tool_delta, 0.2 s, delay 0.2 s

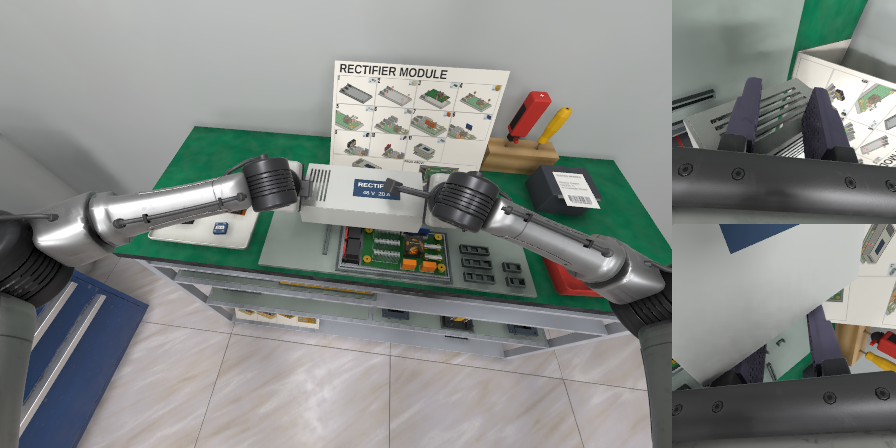R 205 441 352, 8 77 64, 8 -64 76, 36. L -90 441 387, 7 76 64, 10 -65 75, 36. Camera 584, 0 84 55, 100 0 0

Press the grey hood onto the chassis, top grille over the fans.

R443462468500500501499 L431464469500500499499
